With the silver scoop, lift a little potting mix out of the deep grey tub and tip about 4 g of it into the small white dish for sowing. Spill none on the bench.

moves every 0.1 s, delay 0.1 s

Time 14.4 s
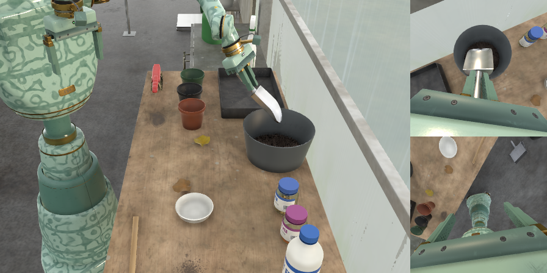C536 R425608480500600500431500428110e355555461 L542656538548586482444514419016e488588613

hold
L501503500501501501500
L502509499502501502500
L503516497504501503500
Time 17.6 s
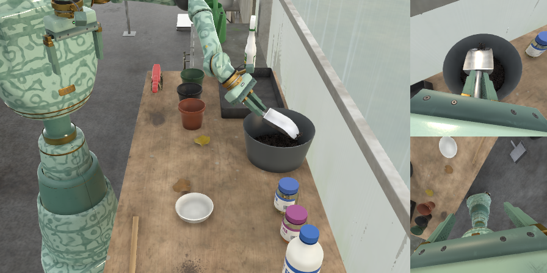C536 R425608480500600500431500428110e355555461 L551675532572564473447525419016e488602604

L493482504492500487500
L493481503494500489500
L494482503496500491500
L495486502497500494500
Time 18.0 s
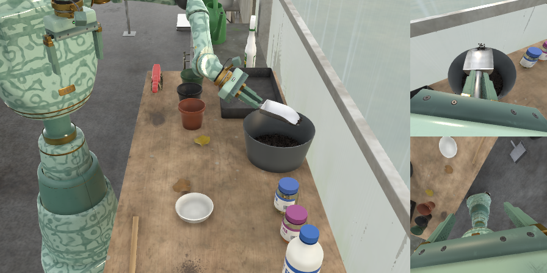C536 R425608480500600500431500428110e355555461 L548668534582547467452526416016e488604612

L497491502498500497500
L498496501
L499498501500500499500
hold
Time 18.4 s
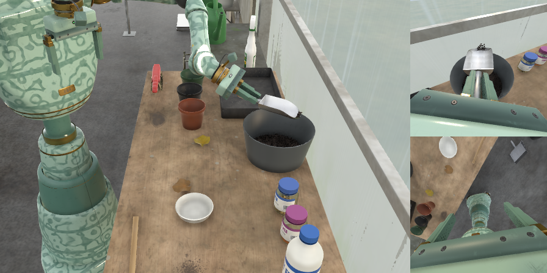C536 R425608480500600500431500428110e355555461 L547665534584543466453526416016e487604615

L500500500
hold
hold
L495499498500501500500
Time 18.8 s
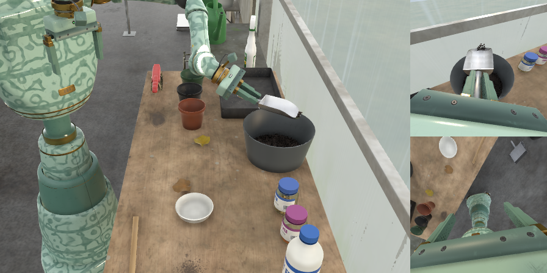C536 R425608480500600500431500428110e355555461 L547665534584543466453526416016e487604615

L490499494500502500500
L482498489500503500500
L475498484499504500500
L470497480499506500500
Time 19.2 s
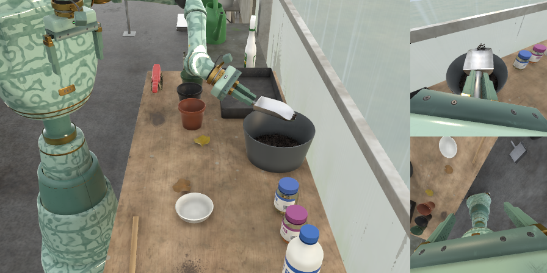C536 R425608480500600500431500428110e355555461 L541664531582543463450526417016e487604614

L466497477500507500500
L464498477500507500500e501499488
L465499477500507500500
L465500476500507501500
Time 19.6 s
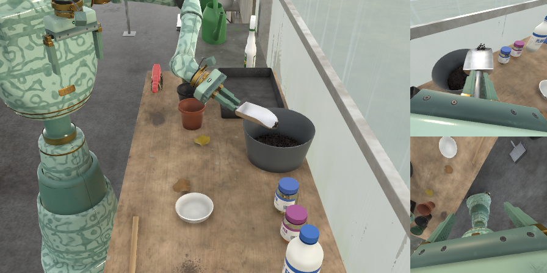C536 R425608480500600500431500428110e355555461 L526664521578543455442525423016e488605611

L465503476501507502500
L466505476501507502500
L467506475501507502500
L467508475502507502500
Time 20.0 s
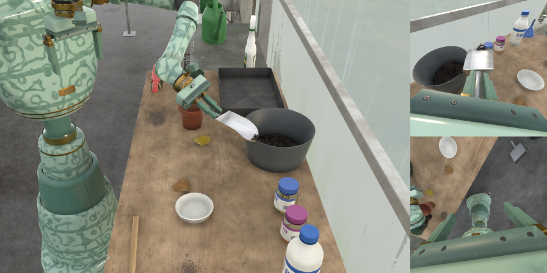C536 R425607480500600500431500428110e355555461 L511665511572546448433525430016e487606604

L467508475503507502500
L468507475502507502500e495502476
L469507476502507503500
L471506476504507504500
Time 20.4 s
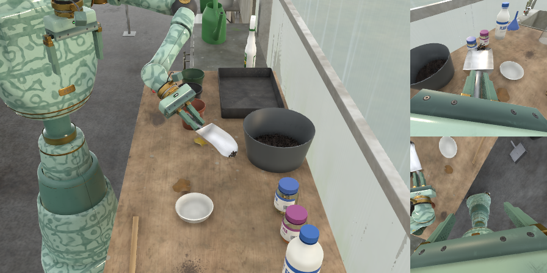C536 R425607480500600500431500428110e355555461 L497669500565550443426525438016e485609594

L473506477506506504500
L476504477507505505500
L478502477508505506500
L479502477508505506500
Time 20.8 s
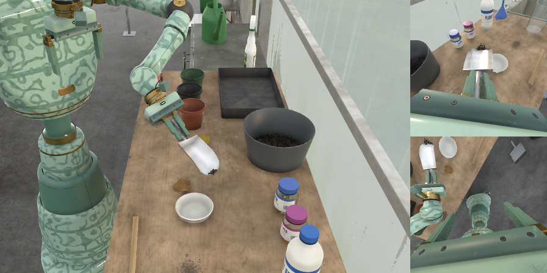C536 R425608480500600500431500428110e355555461 L486672490555561443419525447016e483608583

L480502477508505506500
L483502478508504506500
L486502481507504505500
L489501487505503504500
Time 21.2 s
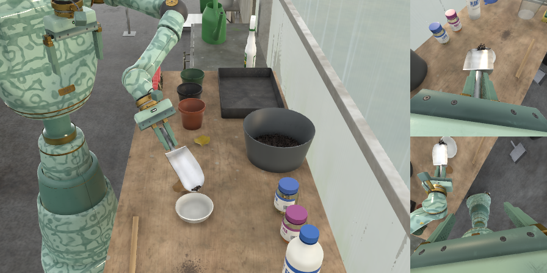C536 R425608480500600500431500428110e355555461 L477673480545573448413523456016e478605572

L493500493503502502500
L497500497
L499499499500500500500
hold
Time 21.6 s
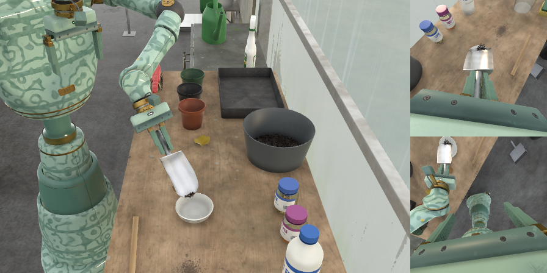C536 R425608480500600500431500428110e355555461 L475674477542576450411522460016e476604567

hold
hold
L500499500501499501500
L500498498504498502500
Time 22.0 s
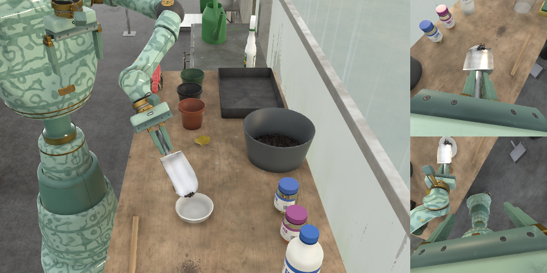C536 R425608480500600500431500428110e355555461 L475674476542576451411522459016e475604567

L500495494507497504500
L500494492509496507500
L501493489510494509500
L502493488511493510500
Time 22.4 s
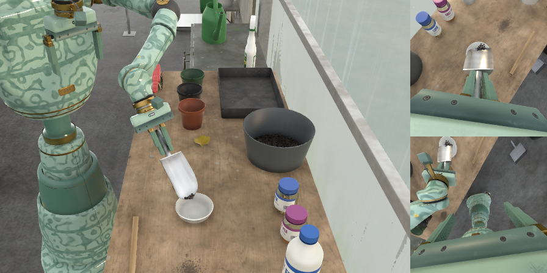C536 R425608480500600500431500428110e355555461 L475673474537585462412520457016e472602562

L502493490508493511500
L503495492504493513500
L506497495499492514500
L507497497496491514500
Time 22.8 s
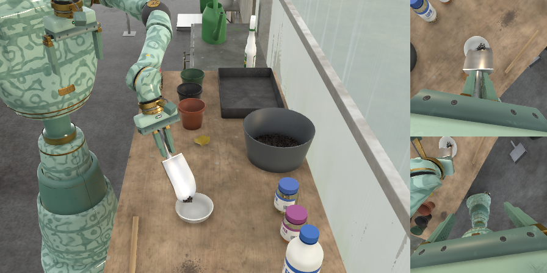C536 R425608480500600500431500428110e355555461 L476671469523594475414508449016e466602555

L508498500495490514500
L508498500495490515500
L508498500495490515500
L509500500495490515500
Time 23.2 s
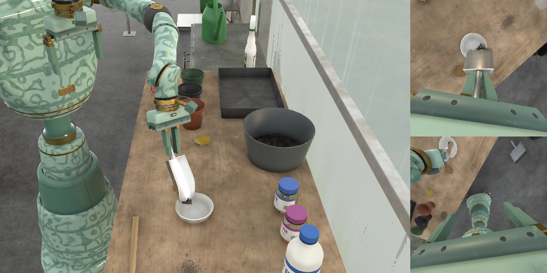C536 R425608480500600500431500428110e355555461 L480670469505595471423485438016e466605556

L509500501494490515500
L509500501494490515500
L509501501495490514500
L509502502495490514500
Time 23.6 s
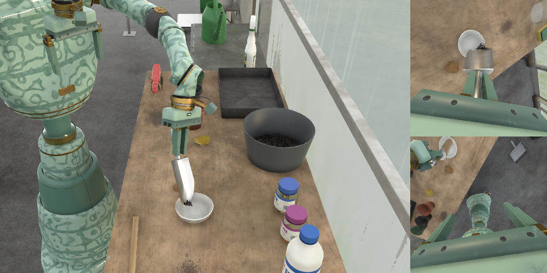C536 R425608480500600500431500428110e355555461 L484670469488592463440464429016e467608557

L508502503494490514500
L508502504493490514500
L508503505493489514500
L507504506492489513500
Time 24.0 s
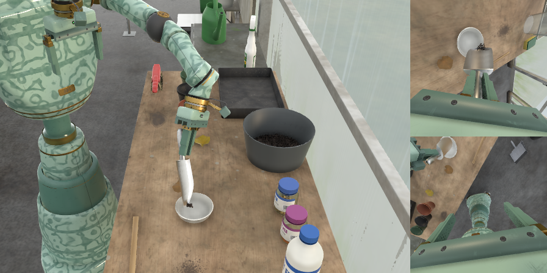C536 R425608480500600500431500428110e355555461 L488672470474583451464444425016e468614561

L505504506492489513500e512512519
L504504506492489513500e511512519
L504505507492490513500e507514519
L504505507491489513500e507518520
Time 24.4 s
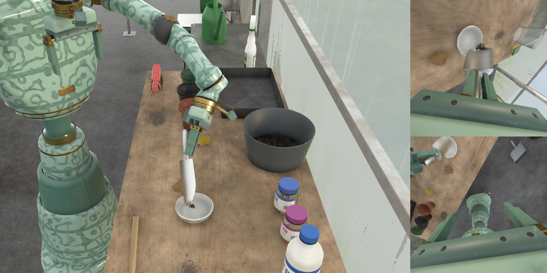C536 R425608480500600500431500428110e355555461 L490674472469572438486432428016e472618567

L504506507491489513500e504518520
L503506507492489512500e504518519
L502506506493491511500e501516516
L501505505494492509500
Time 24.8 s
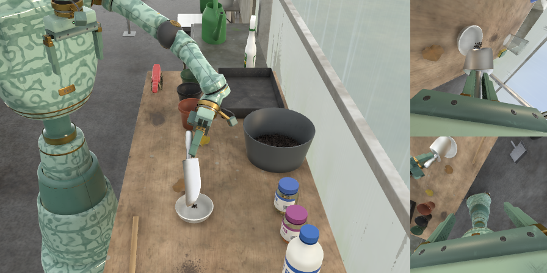C536 R425608480500600500431500428110e355555461 L492677475468558425511424436016e474625576

L501503503495494507500
L499501502
L497499501500500499500
L496498500501502495500
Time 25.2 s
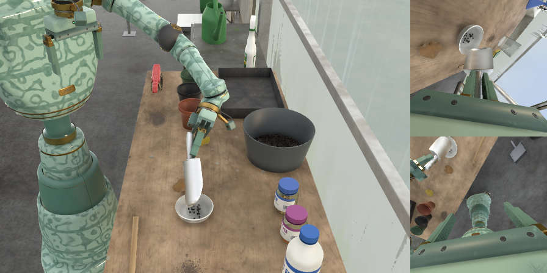C536 R425608480500600500431500428110e355555461 L493678476468551420521422442016e474630580

L494496498503504490500
L492495497504505487500
L491495497504506485500
L490495497505506483500
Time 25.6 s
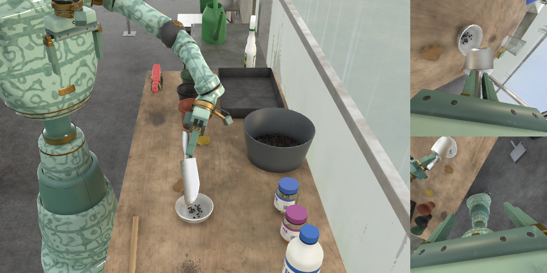C536 R425608480500600500431500428110e355555461 L490677475473559424505422437016e476627581

L490496498505506483500
L490496499504507483500e507481499
L490497499503507483500
L490498500503506483500
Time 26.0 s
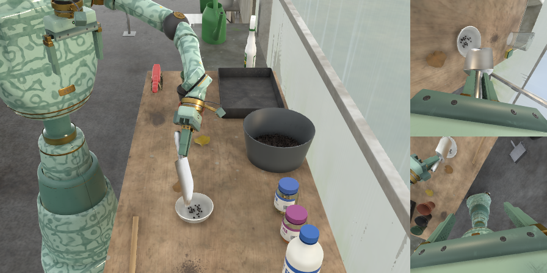C536 R425608480500600500431500428110e355555461 L486675474483570431479429433016e479620581

L490499501503506485500
L492499501503505488500
L494499500502503491500
L496499500501502494500
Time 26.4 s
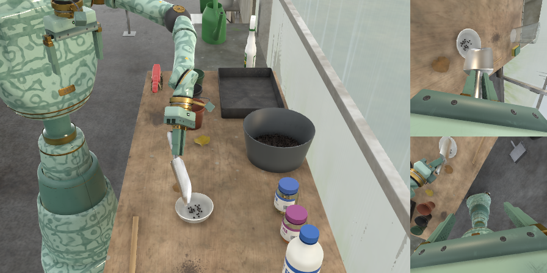C536 R425608480500600500431500428110e355555461 L482675474493576435459439432016e480614580

hold
hold
hold
L499499500499501498500
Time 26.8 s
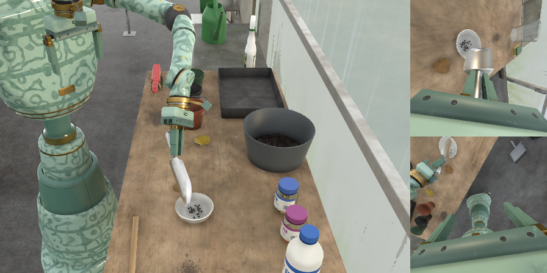C536 R425608480500600500431500428110e355555461 L481675474495576436456440433016e480613580

L497499501499502495500
L495499502499502492500
L494499502499503488500
L493499502500504485500
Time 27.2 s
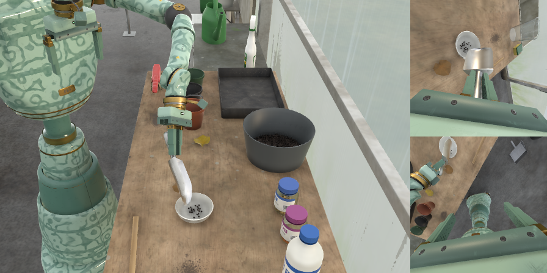C536 R425608480500600500431500428110e355555461 L480675475501576435449444435016e481612580

L491499503500505483500
L490499503499506482500
L491499503499506482500
L492500504499505482500
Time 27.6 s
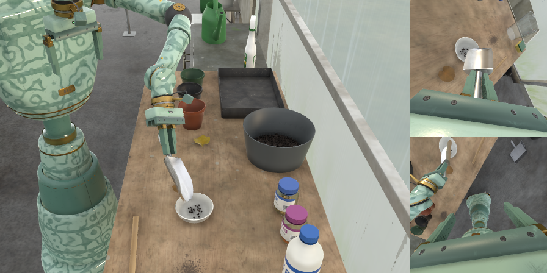C536 R425608480500600500431500428110e355555461 L477675476516573433432459440016e481612581

L491501506499505482500
L490502509499504482500
L490503513500504482500
L490506517500503482500
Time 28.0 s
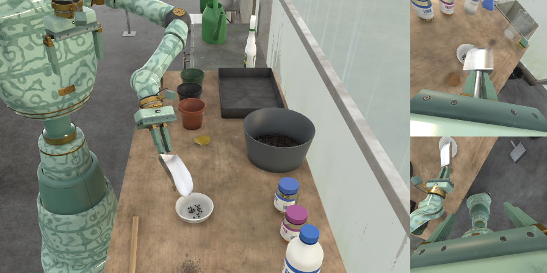C536 R425608480500600500431500428110e355555461 L473676479530566431419479445016e480616582

L490507519500503481500
L489507520500503481500
L489507521500502482500
L489507523500502482500
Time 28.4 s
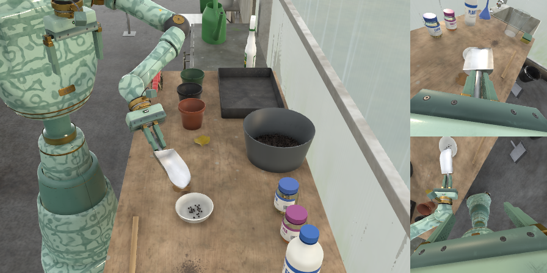C536 R425608480500600500431500428110e355555461 L469679487545555429414503448016e479623585

L488506524500501483500
L486505529500499487500e495517510
L484504534500497490500e495517514
L481502540500495494500
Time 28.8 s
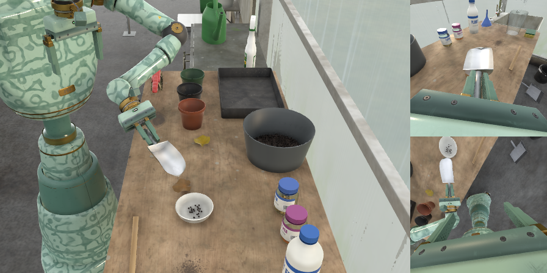C536 R425608480500600500431500428110e355555461 L463681499556543429417522448016e477630589

L479502545500493498500
L480505544498492501500
L481511542497492503500
L483519537495493506500
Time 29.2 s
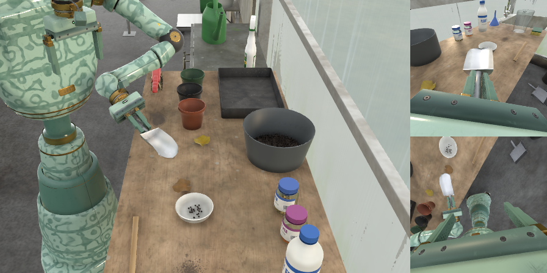C536 R425608480500600500431500428110e355555461 L455683518564541435424523440016e473640599

L486524531493494508500e490514521
L490526525492495509500
L492525520492497509500
L494519514494498506500
